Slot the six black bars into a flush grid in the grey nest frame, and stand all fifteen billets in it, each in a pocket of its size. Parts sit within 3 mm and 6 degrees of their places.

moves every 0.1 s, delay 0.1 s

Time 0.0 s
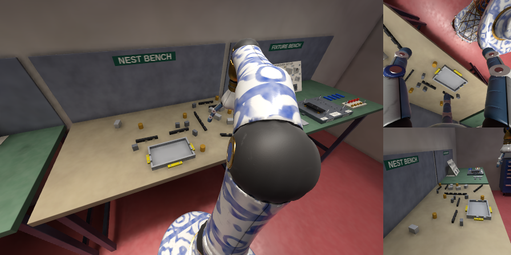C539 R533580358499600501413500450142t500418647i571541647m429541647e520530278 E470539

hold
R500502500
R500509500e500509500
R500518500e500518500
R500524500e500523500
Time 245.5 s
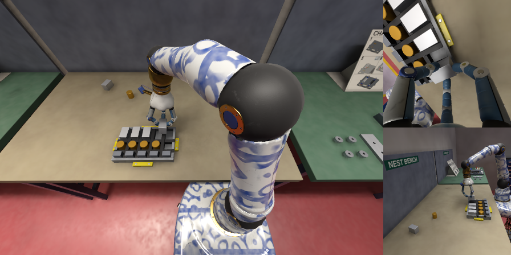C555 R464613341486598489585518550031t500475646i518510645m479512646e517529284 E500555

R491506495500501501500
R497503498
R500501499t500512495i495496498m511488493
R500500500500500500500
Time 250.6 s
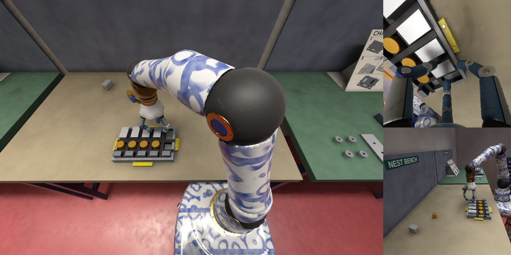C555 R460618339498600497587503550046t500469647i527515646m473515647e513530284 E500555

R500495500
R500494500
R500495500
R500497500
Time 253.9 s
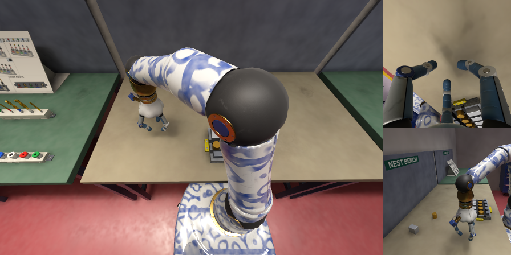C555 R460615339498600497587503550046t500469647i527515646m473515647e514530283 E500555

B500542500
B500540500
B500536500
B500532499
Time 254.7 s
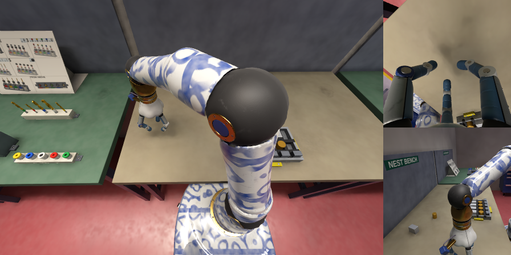C555 R460615339498600497587503550046t500469647i527515646m473515647e514530283 E500555

B500511500
B501507500
hold
hold
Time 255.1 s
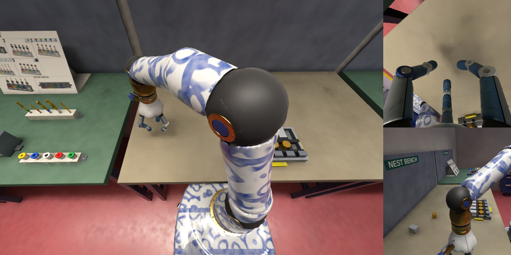C555 R460615339498600497587503550046t500469647i527515646m473515647e514530283 E500555

hold
hold
R505495504t500501500m502499500
R512490509t500502500i498499500m503498499
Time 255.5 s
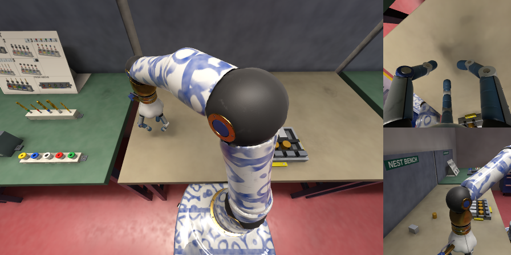C555 R460615340498600497587503550046t500469647i527515646m473515647e514530283 E500555

R525489518t500506498i493496498m508496497
R536490526t500501500i499500500m502499499
R544491532i500500501m499501501
R549493536501500499500
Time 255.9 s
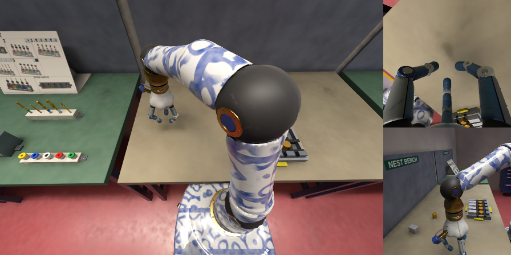C555 R471611348497600497587504550037t500472646i523513645m478513645e517529284 E500555

R551496538
R551498538
R552499537
R552500537501499499500
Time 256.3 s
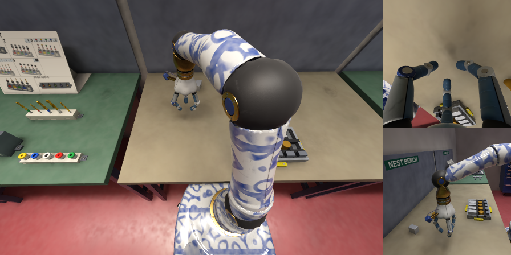C555 R496609366498600498586503550042t500471647i525514647m475514647e521530291 E500555

R552500538
R550501537
R551503537
R551505538501500499500
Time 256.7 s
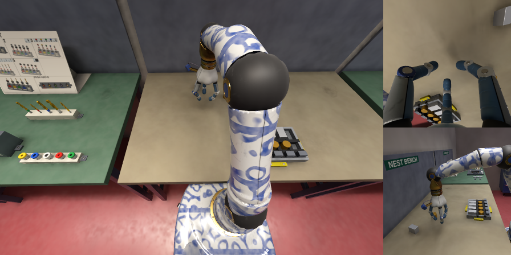C555 R518610382498600498586502551042t500471647i525514647m475514647e523535303 E500555

R550507537
R549508536
R542509531
R533510524502500499500
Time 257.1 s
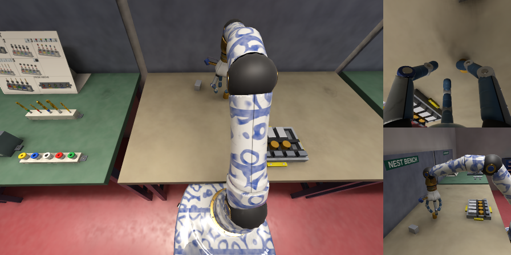C555 R538613397499600498586501551042t500471647i525514647m475514647e529544317 E500555

R522510517
R515510512
R509509507
R503505502
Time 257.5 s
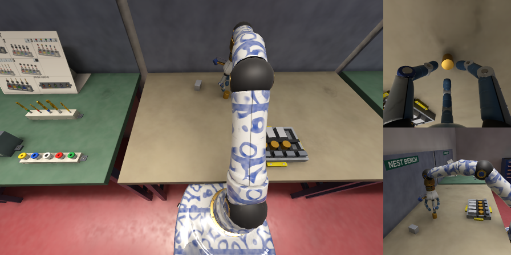C555 R545617402500600500586500551042t500471647i525514647m475514647e531548322 E500555

R500502500
hold
R500500500
hold
hold
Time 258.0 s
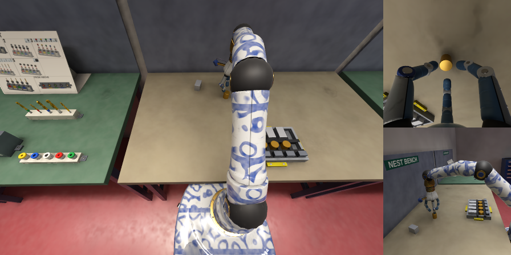C555 R545618402500600500586500551042t500471647i525514647m475514647e531548322 E500555

hold
hold
hold
R499500500
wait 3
R499501499
R498504499
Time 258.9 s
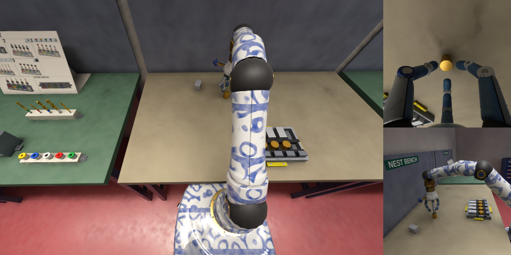C555 R545618402500600500586500551042t500471647i525514647m475514647e531548322 E500555

R498508499
R499511499
R499512499
R500511499t500503500i497498500m503498500
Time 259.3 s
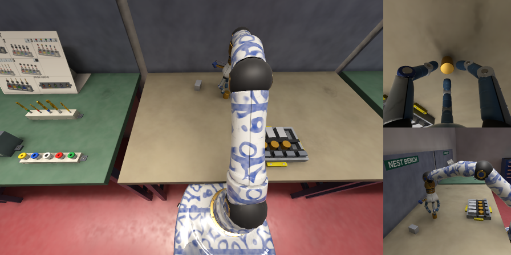C555 R544621402500600500586500551042t500471647i525514647m475514647e531548322 E500555

R500509499t500508500i495497500m505497500
R500505500t500505500
Rt500505500i495497500m505497500
R500501500t500504500i495497500m505497500
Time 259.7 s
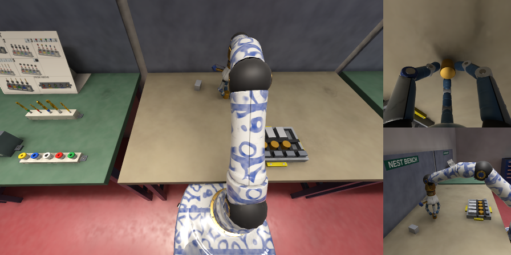C555 R544625402500600500586500551032t500477647i521512647m479512647e531548323 E500555

Rt500503499i495498498m505497498
Rt500507497i490495495m510494495
Rt500508496i488494493m512493493
hold
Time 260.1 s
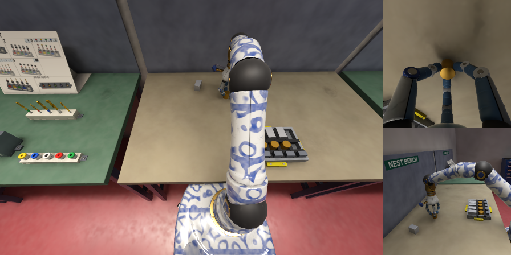C555 R544625402500600500586500551027t500479646i519511647m480511647e531548323 E500555

Rt500507497i490495495
hold
R500498500
R500492500
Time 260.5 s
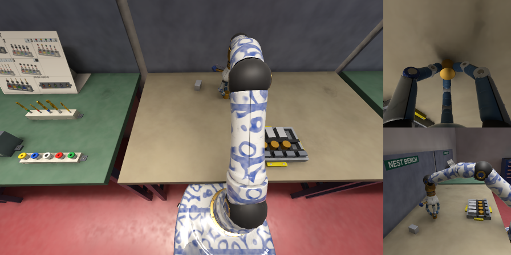C555 R544625402500600500586500551027t500480646i519510646m481511646e531548323 E500555

R502484499
R509474494
R519469487499500500500
R531472476t500508497i488494495m513494494
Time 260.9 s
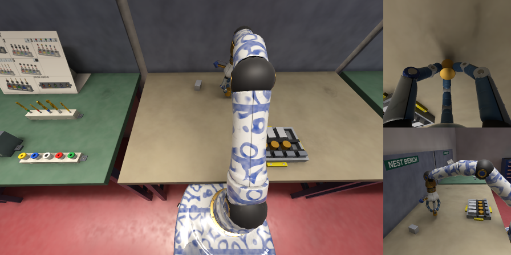C555 R548616399500600500586500551027t500480646i519510646m481511646e532546320 E500555

R540478468t500509496i486493494m515493493
R543484462t500511495i485492492m516492492
R543489460
R541492459
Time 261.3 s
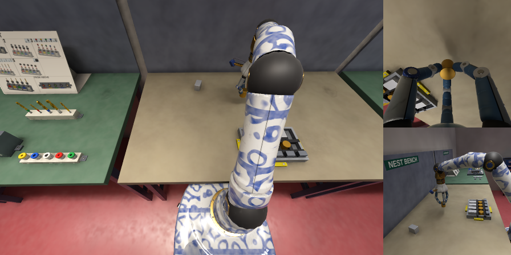C555 R566609384500600500586500551026t500480646i519510646m481511646e538537308 E500555

R540493457i485492493
R539494455499500501500
R537496453
R535498451
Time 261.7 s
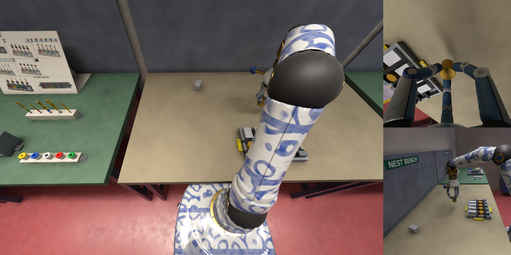C555 R582607366499600500586501551026t500480646i519510646m481511646e542531296 E500555

R533499451
R531500449
R529502448
R527504448
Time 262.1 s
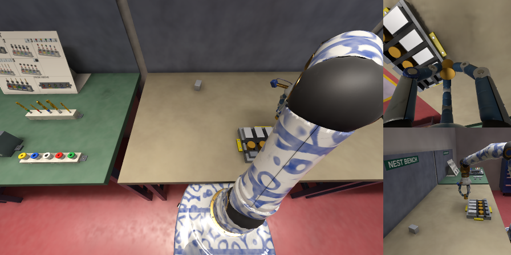C555 R594607347499600500586501551026t500480646i519510646m481511646e543528287 E500555

R524506449
R519507457
R513508467499499500500
R509509478
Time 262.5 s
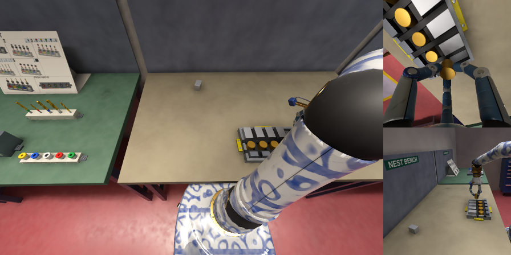C555 R604611326499600500586501551026t500480646i519510646m481511646e544526276 E500555

R506509484499500500500
R503507491
R501504497
R500501500
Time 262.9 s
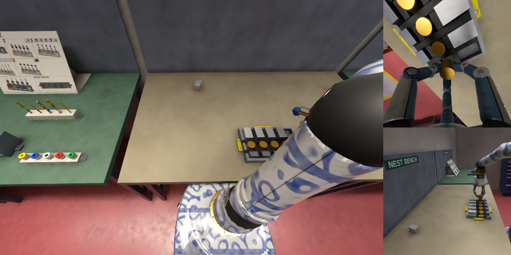C555 R606614321499600499586501552026t500480646i519510646m481511646e544526276 E500555

hold
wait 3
R502503501499500500500
R503506501
R502507501i485493493m517493492
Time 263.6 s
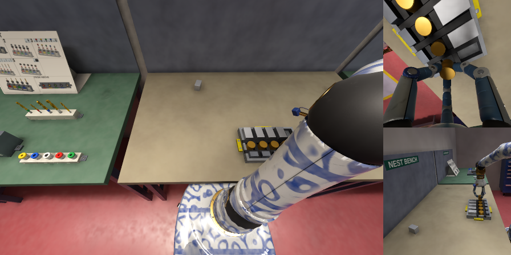C555 R606616322499600498586502551026t500480646i519510646m481511646e545526278 E500555

R500505500
R500504500
R500503500
R500502500
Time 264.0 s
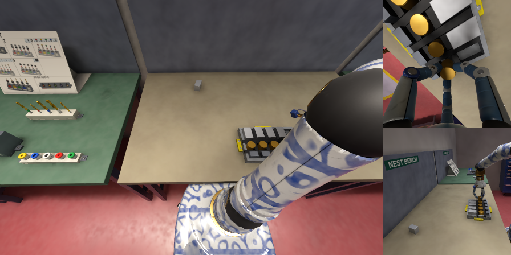C555 R606618322499600498586502551026t500480645i519511646m481511646e545527278 E500555

R500503500
hold
R500501500
hold
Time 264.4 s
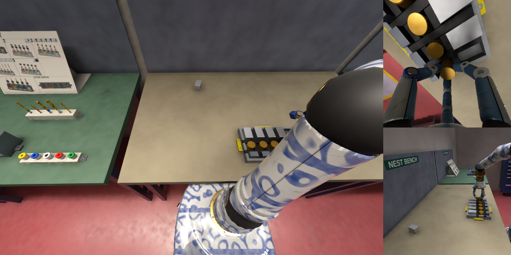C555 R607619322499600498586502551026t500480645i519511646m481511646e546527279 E500555

hold
hold
R500502500
R500505500
R500507500
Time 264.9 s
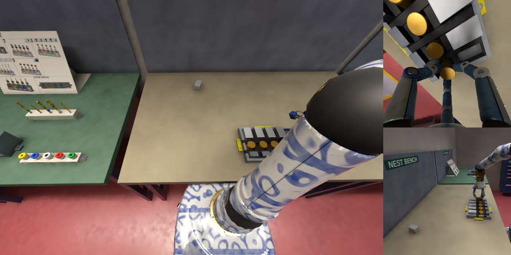C555 R607621322499600498586502551026t500480645i519511646m481511646e546527280 E500555

R500507500t500508497i488494495m513494495
R499505500t500503499i496498498m504498498
R500502500t500499500i501500500m499500500
R500501500
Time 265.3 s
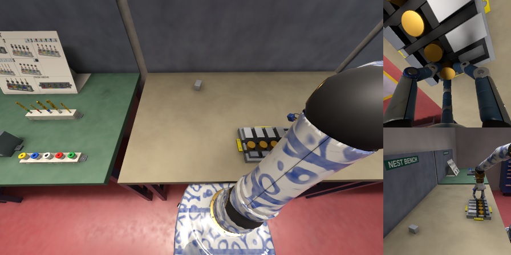C555 R606623322499600498586502551027t500480646i519511646m481511647e546527280 E500555

R500500500
R500497500m501500500
R500493500t500498500i502502500m499501500
R500492501t500497500m498502500
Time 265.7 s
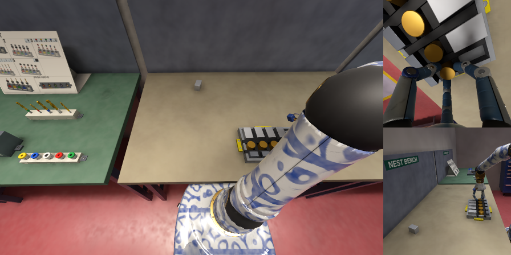C555 R606622322499600498586502551030t500478646i520511646m479512647e546527280 E500555

R500492501m498502499
R500495500m499501500
Rt500499500
Rt500498500
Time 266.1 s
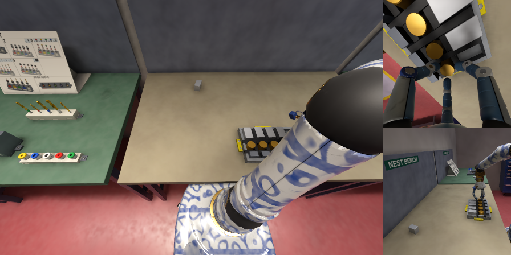C555 R606620322499600498586502551035t500476646i522513646m478514646e546527279 E500555

hold
R500498500t500496501i503502500m497501500
R499492502t500494501i506503500m495502500
R496486505i505503500
R485484516500501500500
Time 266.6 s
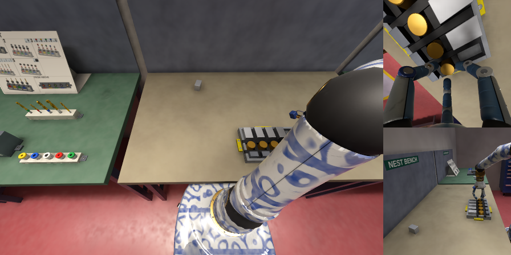C555 R606618322499600498586502551043t500470647i526515646m475515647e545527278 E500555

R472486529501502500500
R463488539501503500500m499501500
R459491542501503501500
R457494544502503501500
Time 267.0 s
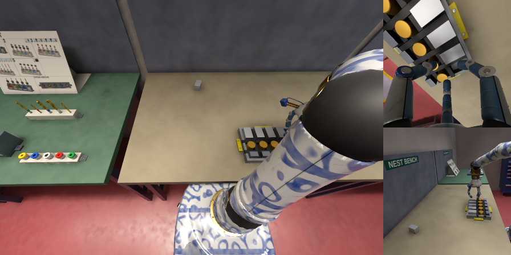C555 R594612335499600499587501549048t500468647i528516647m472516647e542526278 E500555

R457496545502503501500
R457497545502503501500
R457497546502503501500
R456498545503504500500
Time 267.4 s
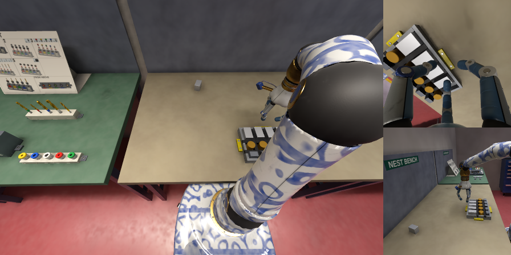C555 R575610354498600501589501545048t500468647i528516647m472516647e540527285 E500555

R457499545503504500500
R457499545502503501500
R457500545502503501500
R457501545502503501500
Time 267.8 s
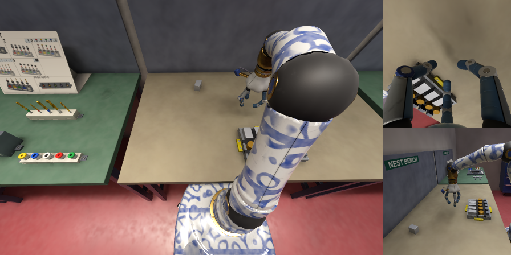C555 R557610373498600503592500540048t500468647i528516647m472516647e536531296 E500555

R457501546503503500500
R457502546503503500500e483518533
R457503546503503501500e481522535
R458504546503503501500e483525536
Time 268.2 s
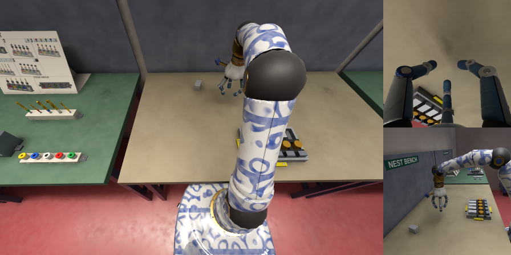C555 R538610392498600505593500536048t500468647i528516647m472516647e529539310 E500555

R458504546502504500500
R458505546502504500500
R458507545503503501500
R465508539503503501500
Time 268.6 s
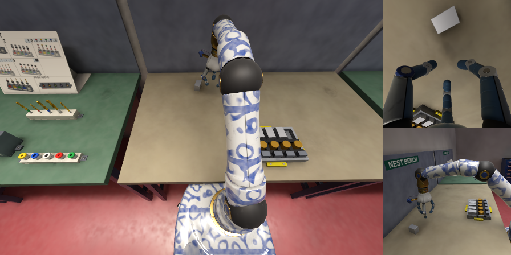C555 R519612411498600507595499531048t500468647i528516647m472516647e522555327 E500555

R474508531
R481509523503501500500
R487510516504501501500
R493506509504500501500
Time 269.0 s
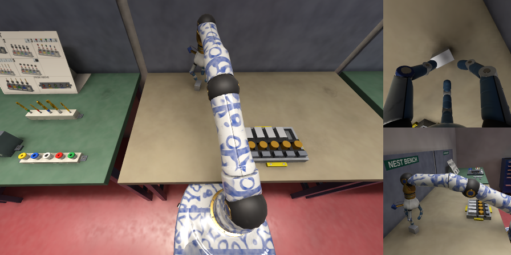C555 R508615422499599510596498529048t500468647i528516647m472516647e520569337 E500555

R498504504
R500502502
hold
hold
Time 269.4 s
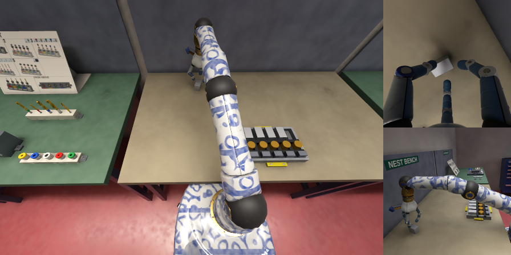C555 R507617424498599513596498529048t500468647i528516647m472516647e519569337 E500555

R500500500
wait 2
R499501499499502500500
R498504499499503500500
R498508500499503500500
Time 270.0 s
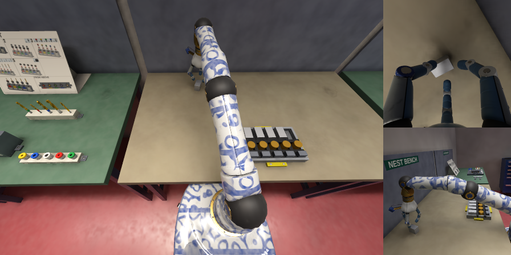C555 R507618424498599512596499527048t500468647i528516647m472516647e519570337 E500555

R499511499498502500500
R500513500498501500500
R500512500t500504500i498499500m503498500
R500509500499500500500t500509500i493496500m508495500
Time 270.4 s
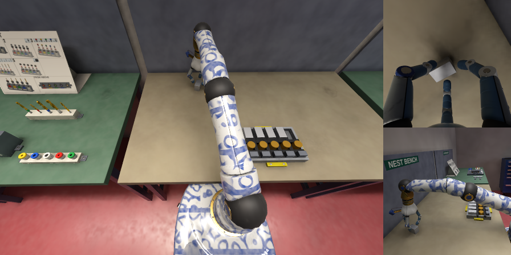C555 R506623424498599510597499525047t500469647i527516646m472516647e519572338 E500555

R500505499t500512500i490494500m511494500
R500503500t500506500i491495500m509495500
R500501500t500501499i496497500m500500499
Rt500505498i498499499m504496498
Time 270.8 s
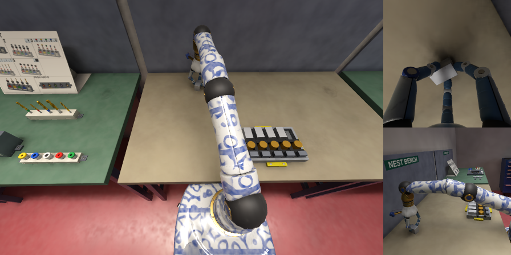C555 R506624424498600509597499525033t500475648i520512647m478514648e519572338 E500555

Rt500510496i493496496m510493495
Rt500514495i488494494m515490493
Rt500514494i487492493m517488492
Rt500512496i489494495m514489494
Rt500510497i492495496m511490495
R500498500
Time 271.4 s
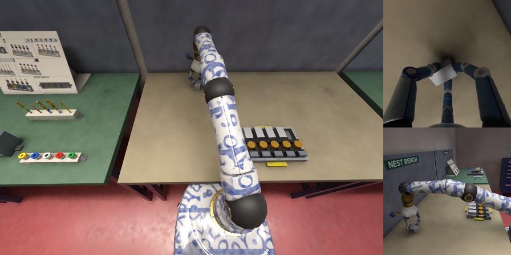C555 R506625424498600509597499525031t500477647i519511646m479514647e519572338 E500555

R500492500501500500500
R502484499
R508473493
R517468485499499501500
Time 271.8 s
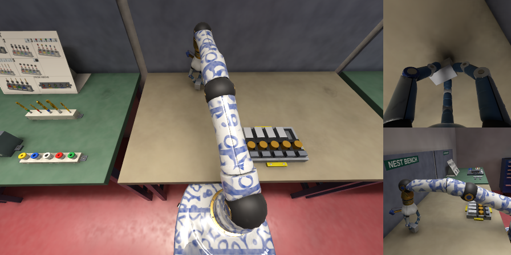C555 R508619423498599510597499525031t500477647i518511646m479514647e519569337 E500555

R530473474498498501500t500512495i491495496m513488493
R541482465498497502500t500513494i489494495m515488492
R546488460499496502500t500514494m515487492
R547490459499496502500
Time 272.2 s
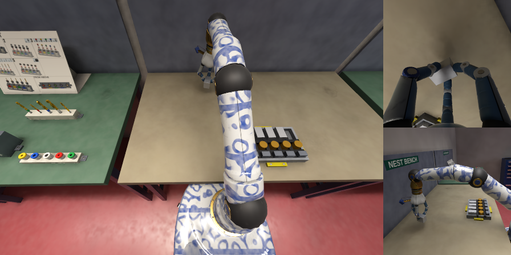C555 R523610410495599509596502529030t500477647i518511645m479514647e526550323 E500555

R547493459498496502500i489493495
R548494460497496502500
R547495460497496502500
R547497461498496501500
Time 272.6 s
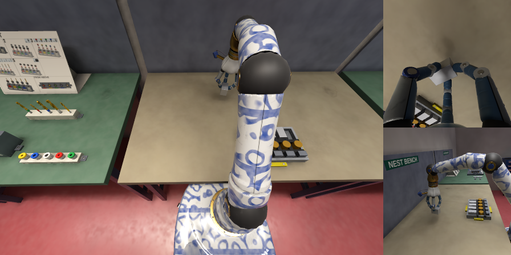C555 R543608393491599507594506534030t500477647i518511645m479514647e534538310 E500555

R548497460498496501500
R547498461497496502500
R547499461497496502500
R547499461498496502500
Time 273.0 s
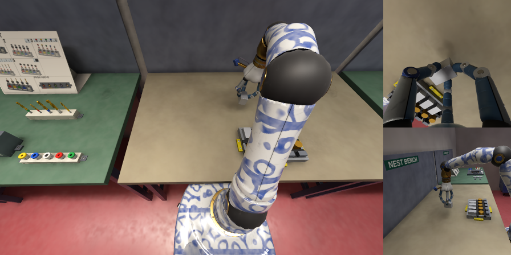C555 R563608377489599504591509540030t500477647i518510645m479514647e540533299 E500555

R548499460498496502500
R548500461497496502500i490494495m514486492
R548502461497496502500
R547502461498497501500
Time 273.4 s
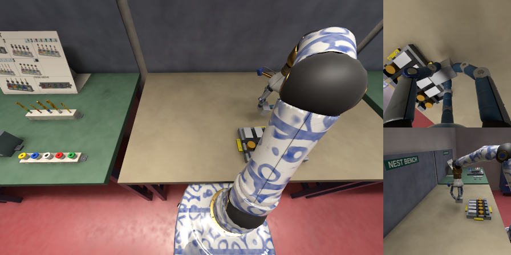C555 R583608360485599501588513545030t500477647i518511645m478514647e546531294 E500555

R547503461498497501500
R546504463498496501500
R539506469498497502500
R529508475498498501500i491495496m515486492
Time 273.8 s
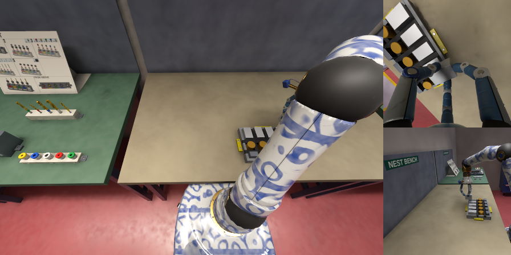C555 R602610345483598498586516549030t500477647i517511645m478514647e552532293 E500555

R518510484
R510512491
R504510497
R501505499
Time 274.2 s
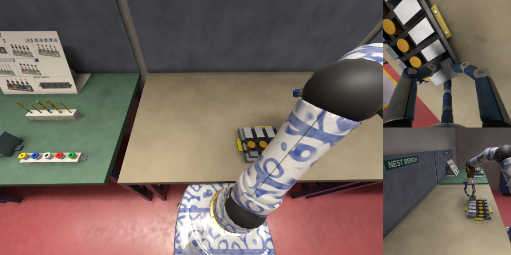C555 R607615340483598497585516549030t500477647i517511645m478514647e555533294 E500555

R500502500
hold
hold
hold
Rt499513494i492495497
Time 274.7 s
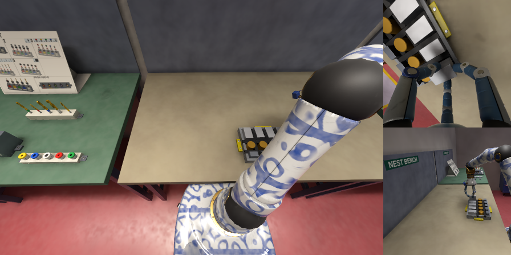C555 R607616340483599497586516549030t500477647i517511645m478514647e555533295 E500555

hold
hold
R499501502496498501500
R498503503492497501500
